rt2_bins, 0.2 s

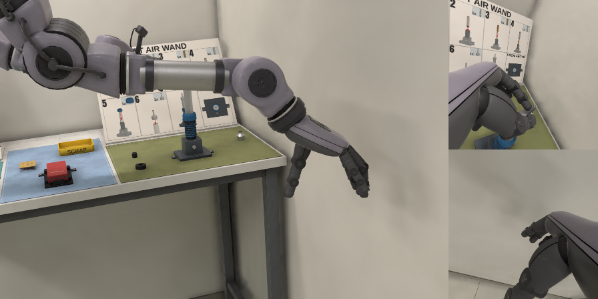R 601 -163 113, 0 0 -100, 100 0 0, 96, tips 15 -12 123, 26 105 124, 5 106 125, -16 106 122, -40 102 103. L 359 427 207, 86 -1 -52, 6 -99 12, 1, tips 18 -34 124, 21 -56 124, 5 -44 64, -12 -42 57, -27 -39 52. Base. Camera 412 -1050 477, 3 95 -30, 100 -5 -7

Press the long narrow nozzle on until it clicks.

0 128 128 128 128 128 128 0 128 128 128 128 128 128 128 128 128 128 128 128 128 128 128 128 128 128 128 128 128 214 127 133 128 129 122 128 128 128 132 128 129 132 128 128 132 128 128 128
